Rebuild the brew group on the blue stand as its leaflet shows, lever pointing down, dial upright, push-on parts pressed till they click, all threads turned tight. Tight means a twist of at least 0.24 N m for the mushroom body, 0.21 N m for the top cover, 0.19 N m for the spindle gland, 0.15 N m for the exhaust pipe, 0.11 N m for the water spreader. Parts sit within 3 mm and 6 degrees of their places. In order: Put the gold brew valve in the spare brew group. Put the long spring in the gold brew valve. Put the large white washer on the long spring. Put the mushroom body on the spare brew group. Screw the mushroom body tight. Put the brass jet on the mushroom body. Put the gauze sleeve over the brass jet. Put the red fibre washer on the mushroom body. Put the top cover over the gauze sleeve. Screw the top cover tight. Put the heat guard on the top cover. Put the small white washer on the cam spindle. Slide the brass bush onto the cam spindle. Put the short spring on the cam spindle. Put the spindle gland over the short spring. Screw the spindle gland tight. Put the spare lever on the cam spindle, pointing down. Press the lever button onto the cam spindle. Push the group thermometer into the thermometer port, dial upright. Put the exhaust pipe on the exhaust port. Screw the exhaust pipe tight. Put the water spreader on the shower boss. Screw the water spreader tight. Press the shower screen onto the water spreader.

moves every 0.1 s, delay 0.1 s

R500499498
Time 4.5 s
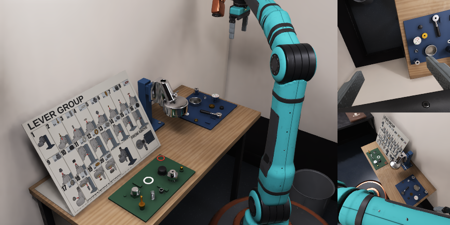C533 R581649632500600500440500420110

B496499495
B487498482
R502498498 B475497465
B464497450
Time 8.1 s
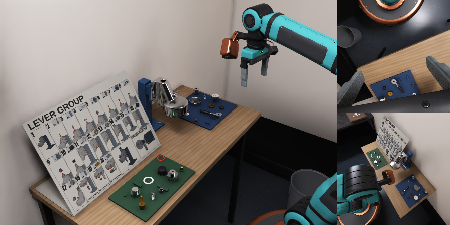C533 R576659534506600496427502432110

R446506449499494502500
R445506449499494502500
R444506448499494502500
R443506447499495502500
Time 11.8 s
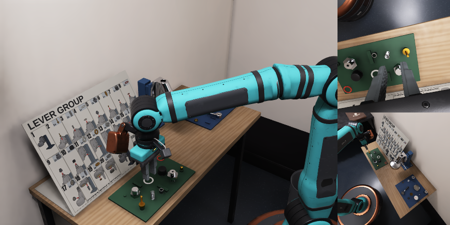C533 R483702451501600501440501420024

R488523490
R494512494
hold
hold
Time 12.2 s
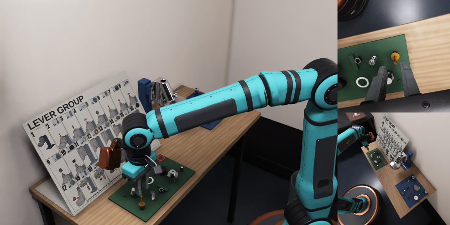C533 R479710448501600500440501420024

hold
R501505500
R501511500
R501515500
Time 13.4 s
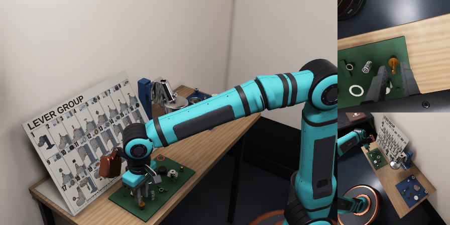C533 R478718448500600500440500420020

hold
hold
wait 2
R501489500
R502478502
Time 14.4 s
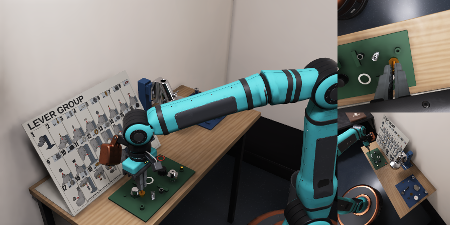C533 R479706453500600500440499420005

R511455556499500499500
R512456559499501499500
R511456560
R511457561499500499500
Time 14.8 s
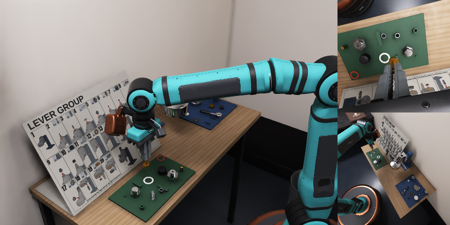C533 R483690475501600497440498420005

R511457561
R512458561499500500500
R512458562
R512459562
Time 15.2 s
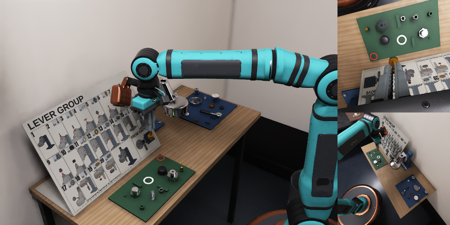C533 R486675496501600495440497420005

R512458562499500501500
R512458561
R512458562499500502500
R512460562500500502500
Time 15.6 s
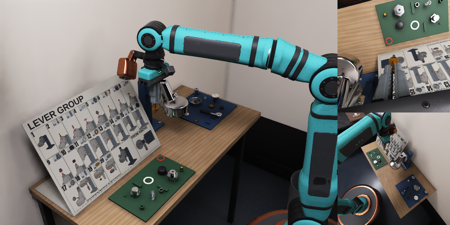C533 R490661517500600493440495420005

R512465565502500501500
R513470567503500501500
R513478566504500500500
R512486562505500499500
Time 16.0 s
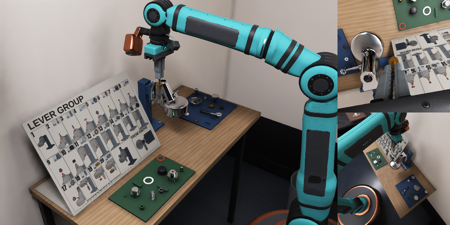C533 R494651539498600495440495420005

R509495548505500498500
R507501534
R504504518
R503502508502500500500
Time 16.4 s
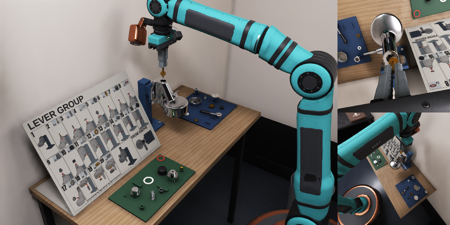C533 R496650552500600499440499420005

hold
hold
hold
hold
R501504500
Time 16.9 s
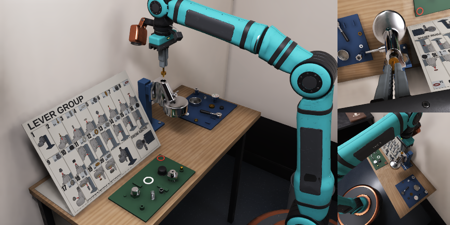C533 R496651553500600500440500420005

R500510501
R500515501
R501516501
R501514500
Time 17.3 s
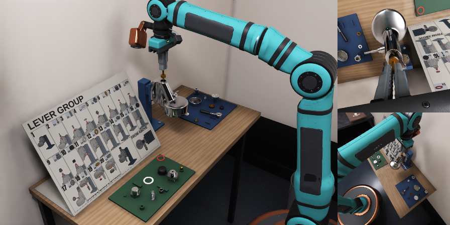C533 R496655554500600500440500420005

R502513500
R501510500
R501507500
R502504499
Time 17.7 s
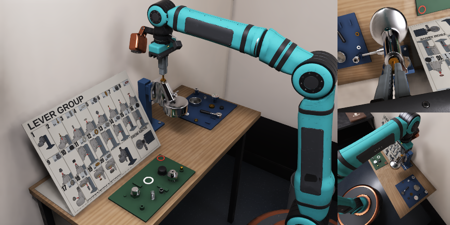C533 R496659554500600500440500420005

R502501499
hold
hold
R501503500
R501508500
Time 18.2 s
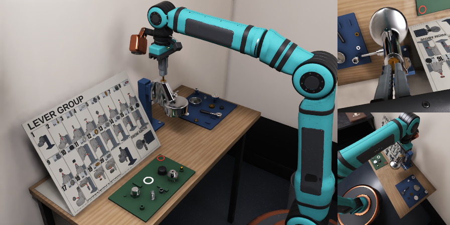C533 R496660554500600500440500420005

R501512500
R502512500
R502510500
R502506500
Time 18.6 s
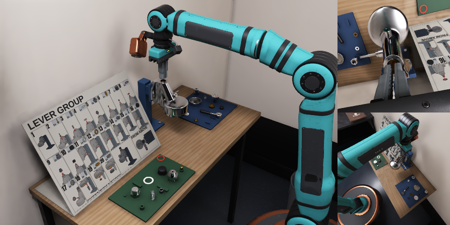C533 R496664554500600500440500420005

R501503499
R501501499500500500510
R501500499500500500509
hold
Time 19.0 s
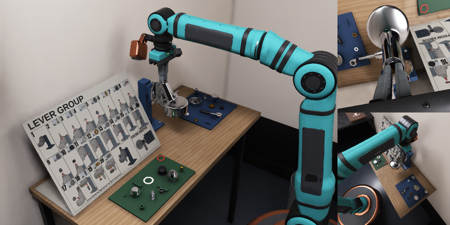C533 R496666554500600500440500420015

hold
R502498500
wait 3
R501490500500500500512
R502482497
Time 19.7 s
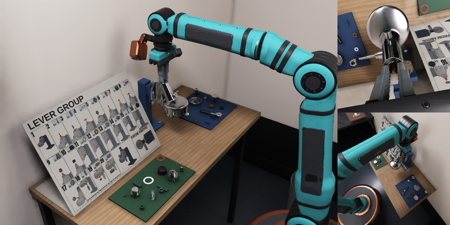C533 R496666554500600500440500420014

R505481485501502498500
R509487470501504496500
R509500453502505495500
R507513442502504495500
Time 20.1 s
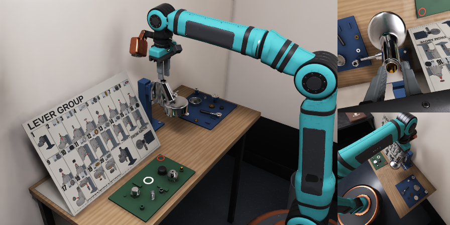C533 R497661548503600501438503422026

R502525437
R497534437
R494538437499499500500
R492540438
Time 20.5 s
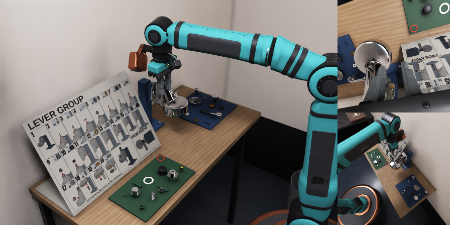C533 R497670527507600503436507424026

R492540438499498501500
R492541438
R492541437499498502500
R491541437
